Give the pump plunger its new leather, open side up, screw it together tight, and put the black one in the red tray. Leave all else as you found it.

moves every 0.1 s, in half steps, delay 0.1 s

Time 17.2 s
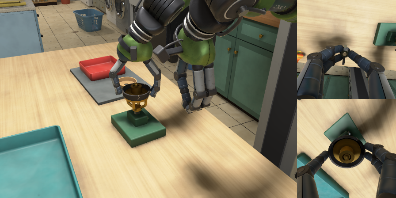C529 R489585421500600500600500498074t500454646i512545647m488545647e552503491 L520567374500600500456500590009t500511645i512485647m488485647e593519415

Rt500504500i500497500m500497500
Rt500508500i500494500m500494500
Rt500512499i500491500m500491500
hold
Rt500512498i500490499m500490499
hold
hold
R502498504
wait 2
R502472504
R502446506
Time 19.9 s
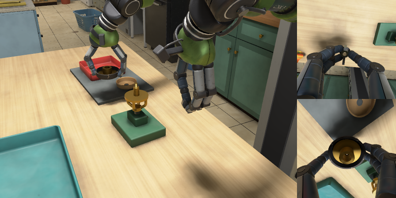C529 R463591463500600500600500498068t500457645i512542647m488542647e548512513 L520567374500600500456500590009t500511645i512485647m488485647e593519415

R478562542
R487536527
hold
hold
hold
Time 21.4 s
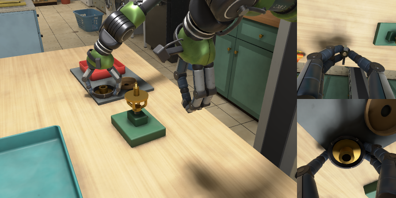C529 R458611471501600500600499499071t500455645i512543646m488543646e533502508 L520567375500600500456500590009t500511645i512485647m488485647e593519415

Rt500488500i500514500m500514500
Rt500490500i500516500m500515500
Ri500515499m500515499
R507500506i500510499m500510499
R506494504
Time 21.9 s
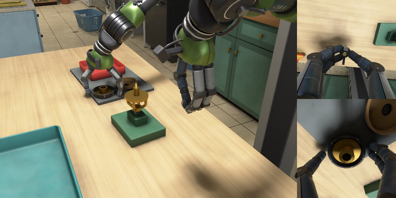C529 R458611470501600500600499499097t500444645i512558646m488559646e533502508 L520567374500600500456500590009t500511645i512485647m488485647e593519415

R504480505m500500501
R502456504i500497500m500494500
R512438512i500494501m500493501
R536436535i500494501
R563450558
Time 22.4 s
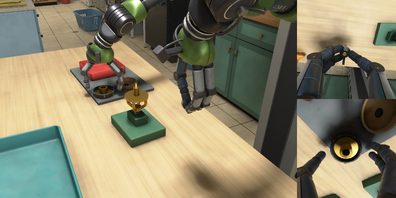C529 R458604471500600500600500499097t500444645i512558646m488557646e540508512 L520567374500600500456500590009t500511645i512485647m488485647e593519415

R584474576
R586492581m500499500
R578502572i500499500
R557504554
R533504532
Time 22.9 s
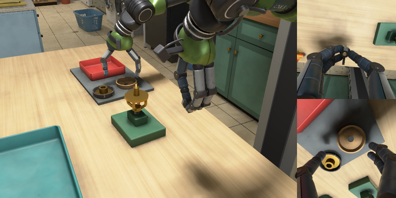C529 R474600486500600499600500499094t500444645i512556647m488555647e562521528 L520567375500600500456500590009t500511645i512485647m488485647e593519415

hold
hold
hold
hold
R503510501
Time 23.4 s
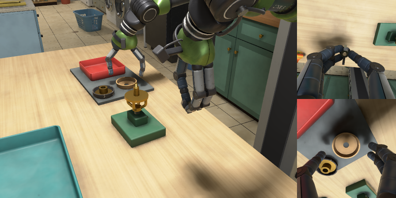C529 R477600489500600500600500499094t500444645i512555647m488555647e567522531 L519567374500600500456500590009t500511645i512485647m488485647e593518415

R503522501
R500534500501502502500
R500538500
R500540500
R501534502500500500500t500505500i500496500m500496500
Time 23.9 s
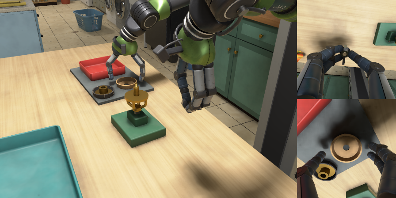C529 R477606489500600500600500498094t500444645i512555647m488555647e565521530 L520567374500600500456500590009t500511645i512485647m488485647e593519415

R503524501t500513500i500488500m500489500
R501514502i500488500m500489500
Rt500512500i500488500m500489500
R501502502t500505500i500490500m500489500
Rt500501500i500499500m500500499
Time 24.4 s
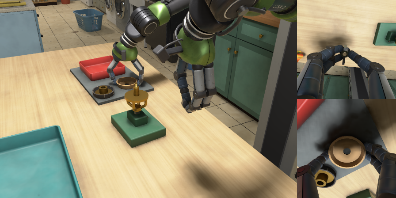C529 R477611489500600500600500498070t500456645i512543647m488544647e563521528 L520567374500600500456500590009t500511645i512485647m488485647e593519415

Rt500505500i500498500m500497500
Rt500510500i500495500m500495500
Rt500513499i500492500m500492500
hold
R503496501t500512498i500490499m500490499
R505476496
R505450487t500511499
R506422472
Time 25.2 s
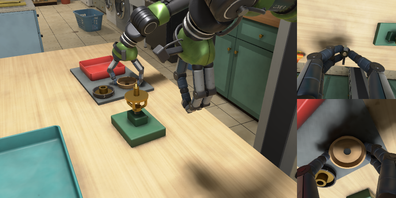C529 R477610488500600500600500498068t500458645i512543647m488544647e564521529 L520567374500600500456500590009t500511645i512485647m488485647e593519415

R508404458
R513400438
R517402426
R517406417
R518410412
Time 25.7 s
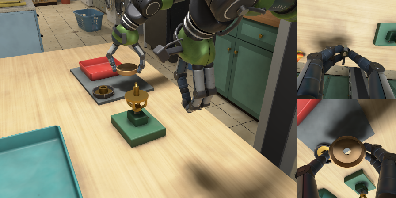C529 R479591478500600500600500498068t500458645i512543647m488543646e566521528 L520567375500600500456500590009t500511645i512485647m488485647e593519415

R519416405
R520426398
R522442391
R524460386
R524478382
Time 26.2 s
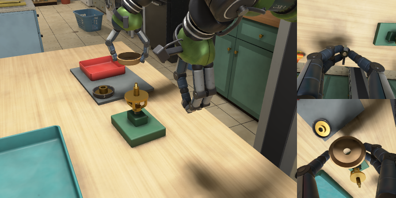C529 R483574457500600500600500498068t500458645i512543647m488543646e562519518 L520567374500600500456500590009t500511645i512485647m488485647e593519415

R523492378
R523498380
R524502386
R521502405
R517502426
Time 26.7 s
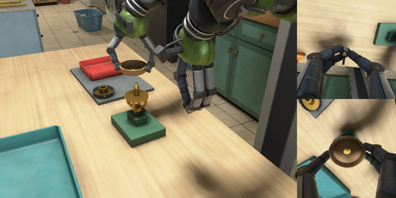C529 R488572431500600501600500498068t500458645i512543647m488543646e556511501 L520567374500600500456500590009t500511645i512485647m488485647e593519415

R510500457
R505498481
hold
hold
hold
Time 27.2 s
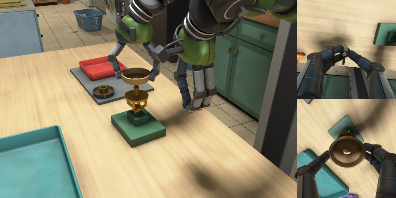C529 R490573421500600500600500498068t500458645i512543647m488543646e554505493 L520567374500600500456500590009t500511645i512485647m488485647e593519415

hold
R502518504
R502538504
R500550506
R500550504
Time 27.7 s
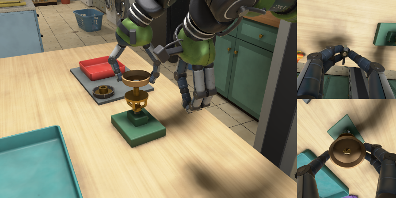C529 R490574421500600500600500498068t500458645i512543647m488543646e553505493 L520567374500600500456500590009t500511645i512485647m488485647e593519415

R500540504
R502530504t500509500i500493500m500493500
R502520504t500503500i500498500m500498500
Rt500499500i500501500m500501500
Rt500498500i500502500m500502500
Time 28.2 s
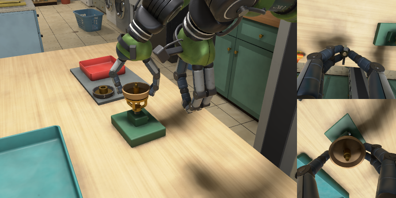C529 R489584421500600500600500498069t500457645i512543647m488544647e552503491 L520567374500600500456500590009t500511645i512485647m488485647e593519415

R503500503t500497500i500503500m500503500
Rt500496500i500504500m500504500
Rt500489500i500510500m500509500
Ri500508500m500507500
Rt500493500
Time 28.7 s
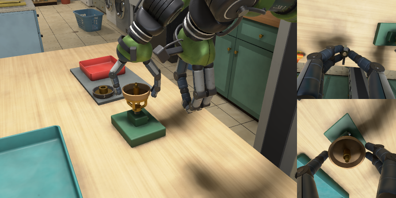C529 R489585421500600500600500498084t500449646i512550647m488551647e552503491 L520567374500600500456500590009t500511645i512485647m488485647e593519415

hold
R502496504
R502492504
R502476504
R501454502
R494438516
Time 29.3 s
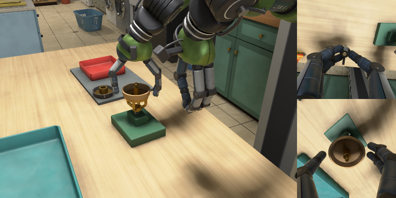C529 R489584421500600500600500498091t500445645i512553647m488553647e552504491 L520567374500600500456500590009t500511645i512485647m488485647e593519415

R480434536
R464448565t500508500i500492500m500492500
R448472589t500512500i500488500m500488500
R438494606t500512500i500488500m500488500
R433510610t500512500i500488500m500488500
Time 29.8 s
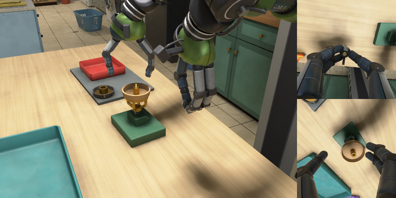C529 R484573430500600500600500498080t500451646i512548647m488548647e553509499 L520567374500600500456500590009t500511645i512485647m488485647e593519415

R435526609t500512500i500488500m500488500
R438542606t500512500i500488500m500488500
R442556600t500501500i500499500m500499500
R447568596t500505499i500496499m500496499
R450576588t500504500i500496500m500497500
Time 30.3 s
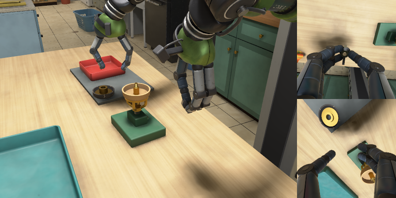C529 R470579452500600500600500498048t500467646i512532647m488532647e551513510 L520567374500600500456500590009t500511645i512485647m488485647e593519415

R454582582m500495500
R459578569t500504500i500496500m500496500
R469566556t500504500
R479544539t500501500i500498500m500498500
R490522524t500504499i500497499m500497499
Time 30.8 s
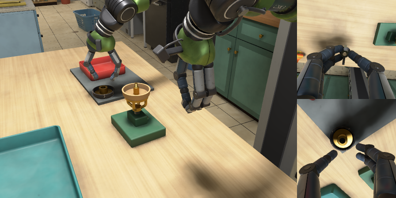C529 R460596468501600500600499498039t500472645i512528646m488528646e545511514 L520567374500600500456500590009t500511645i512485647m488485647e593519415

R498506510t500499500i500499500m500499500
R502500504
hold
R503498501500498500500
hold
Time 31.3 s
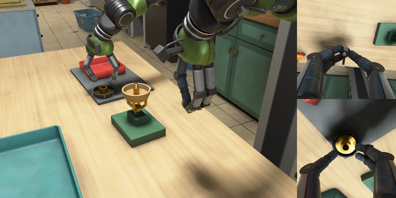C529 R458599471500600500600500498038t500472645i512527646m488527646e544511514 L520567374500600500456500590009t500511645i512485647m488485647e593519415

hold
hold
R501508502
R501516502
R498526501
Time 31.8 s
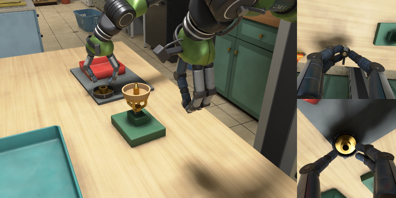C529 R458600471500600500600500499038t500472645i512527646m488527646e543511514 L520567374500600500456500590009t500511645i512485647m488485647e593519415

R498530501498502501500
R498530501
R501526502t500504500i500496500m500497500
R502518504t500512500i500488500m500489500
R502510504m500489500
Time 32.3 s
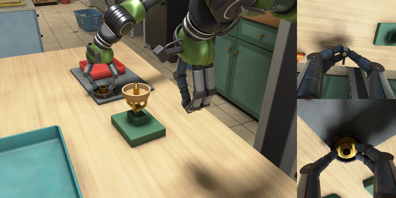C529 R457606471500600499600500498035t500474645i512525646m488526646e539508512 L519567374500600500456500590009t500511645i512485647m488485647e593519415

R503504503t500502500i500499500m500499500
Rt500502499i500499499m500500499
Rt500506497i500496498m500497499
Rt500510496i500493498m500494498
hold
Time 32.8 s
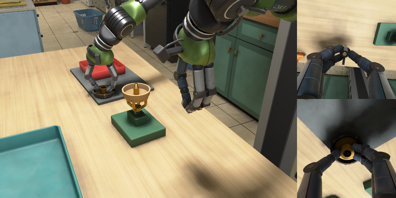C529 R458607471500600499600500498023t500480645i512520646m488520646e538507511 L520567374500600500456500590009t500511645i512485647m488485647e593519415

Rt500509497i500492498m500493498
hold
Rm500493498
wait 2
R501470502
R502442499
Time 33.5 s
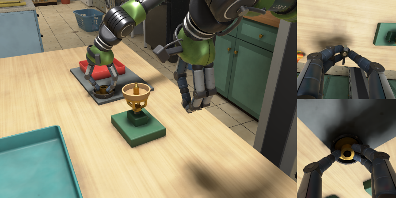C529 R458607471500600499600500498022t500481644i512519646m488520646e538507511 L520567374500600500456500590009t500511645i512485647m488485647e593519415

R511412489
R522394474
R535390453
R545394436
R551404425
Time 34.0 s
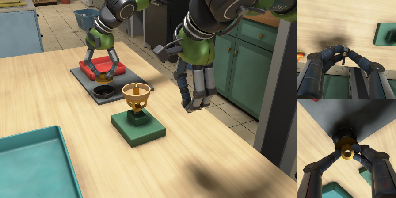C529 R460590467499600499600501498022t500481644i512519646m488520646e547513515 L520567375500600500456500590009t500511645i512485647m488485647e593519415

R554410417
R558422411
R563434407
R569454400
R571472395
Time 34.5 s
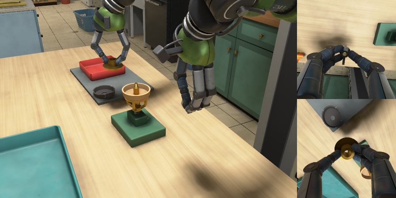C529 R472572448500600499600500498022t500481644i512519646m488520646e552513509 L519567374500600500456500590009t500511645i512485647m488485647e593519415

R570488393
R566498399
R557502413
R546502433500500500500
R529500460
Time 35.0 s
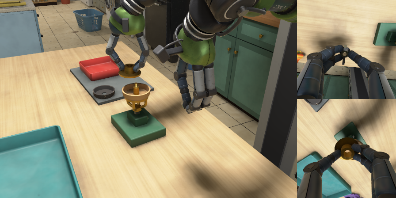C529 R486570426500600500600500498022t500481644i512519646m488520646e554508497 L520567374500600500456500590009t500511645i512485647m488485647e593519415

hold
hold
hold
hold
hold
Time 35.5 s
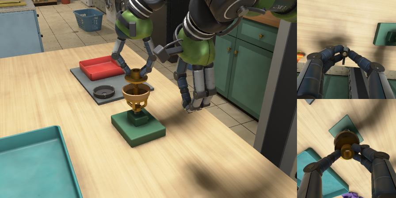C529 R489570421500600500600500498022t500481644i512519646m488520646e554506493 L520567374500600500456500590009t500511645i512485647m488485647e593519415

hold
hold
R502498504
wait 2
R502518504
R500536504
R500546504
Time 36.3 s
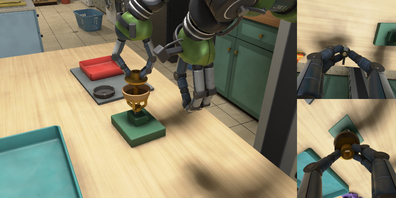C529 R489572421500600500600500498022t500481644i512519646m488520646e554506494 L520567374500600500456500590009t500511645i512485647m488485647e593519415

R500544504
R502536504
R502530504t500506499i500494498m500494498
R502518504t500502499i500498499m500498499
Rt500499500i500501500m500501500
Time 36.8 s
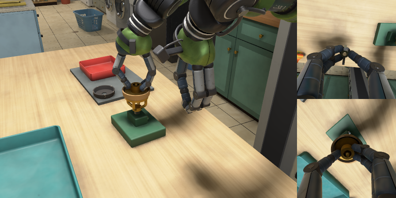C529 R489581421500600500600500498022t500480645i512519646m488520646e553504492 L520567374500600500456500590009t500511645i512485647m488485647e593519415

R501502502t500498500i500502500m500502500
Rt500497500i500503500m500504500
Rt500496500i500505500m500505500
Rt500495500i500506500m500505500
Rt500496500i500504500
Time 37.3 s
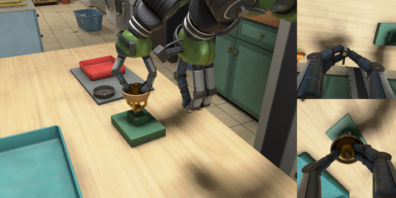C529 R489582421500600500600500498030t500476645i512524646m488524646e552504492 L520567374500600500456500590009t500511645i512485647m488485647e593519415

Rt500497500
R503496503t500497501m500501501
R502490504t500496501
R502476504
R500456506t500497501
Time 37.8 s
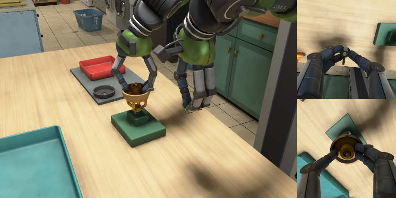C529 R489581421500600500600500498037t500472645i512526646m488527647e552504492 L520567374500600500456500590009t500511645i512485647m488485647e593519415

R490446522t500491500i500509500m500508500 L494498516500504500500
R470452554t500484500i500517500m500517500 L479498539498508501500
R454470582t500478500i500524500m500524500 L461500568497516499500
R440486601t500480500i500522500m500522500 L447500591497520499500
R436504607 L438500606497524499500
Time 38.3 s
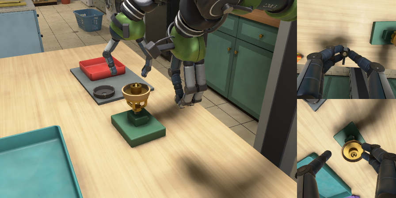C529 R484572430500600500600500498074t500454646i512544647m488545647e553508498 L515567381500600499461501592009t500511645i512485647m488485647e592519416

R434518608m500507499 L434502612497526499500
R437534604 L432502613497526499500
R442548600 L434502612498526501500
R446562594 L436504611498526501500
R450574588 L437508609498524501500
